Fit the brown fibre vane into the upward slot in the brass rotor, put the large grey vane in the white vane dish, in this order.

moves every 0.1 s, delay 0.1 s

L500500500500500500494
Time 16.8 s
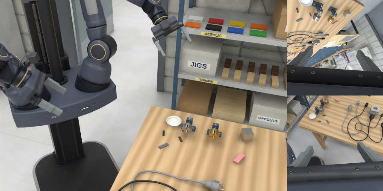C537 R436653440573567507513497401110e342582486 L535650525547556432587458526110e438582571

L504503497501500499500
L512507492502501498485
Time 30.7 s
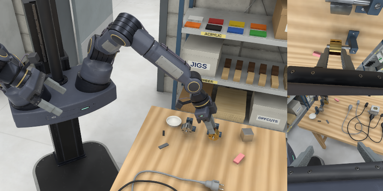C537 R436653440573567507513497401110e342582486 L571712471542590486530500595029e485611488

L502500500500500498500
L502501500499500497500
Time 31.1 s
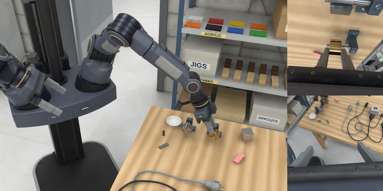C537 R436653440573567507513497401110e342582486 L571712471545588486530500595029e484612488

L500502501499500495500
L499502501499500496500
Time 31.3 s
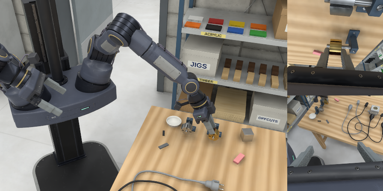C537 R436653440573567507513497401110e342582486 L571712471548586485530500595029e483611488

hold
hold
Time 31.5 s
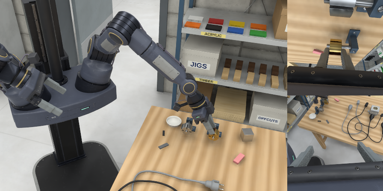C537 R436653440573568507513497401110e342582486 L571712471551585484530500595029e483610489

hold
L500501501500500501509
L500500501
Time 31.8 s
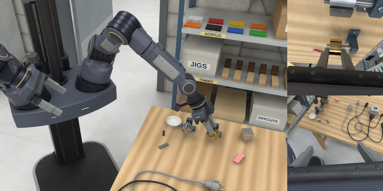C537 R436653440573568507513497401110e342582486 L571712471551585484530500595029e483610489

hold
L500500501500500500510
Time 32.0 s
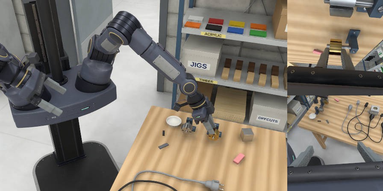C537 R436653440573568507513497401110e342582486 L571712471550585484530500595029e483610489

hold
hold
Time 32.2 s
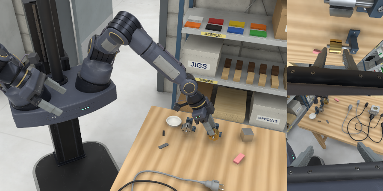C537 R436653440573568507513497401110e342582486 L571712471550585484530500595039e483610489

L499499500
hold
hold
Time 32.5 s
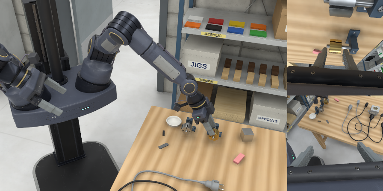C537 R436653440573568507513497401110e342582486 L571712471550585484530500595039e483610489

hold
L500503501
L500506501500500500487
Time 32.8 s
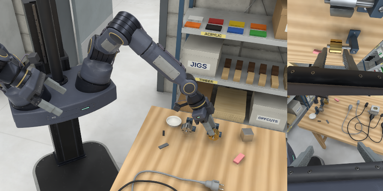C537 R436653440573568507513497401110e342582486 L571712471550585484530500595039e483610489

L500505501
L499501501
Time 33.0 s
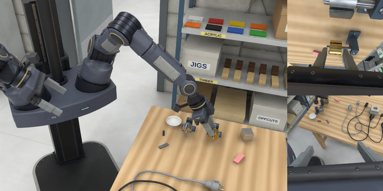C537 R436653440573568507513497401110e342582486 L571714471550585484530500595039e484611489

hold
hold
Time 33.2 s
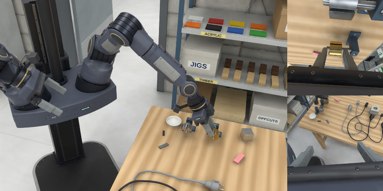C537 R436653440573568507513497401110e342582486 L571714471550585484530500595039e484611489

hold
hold
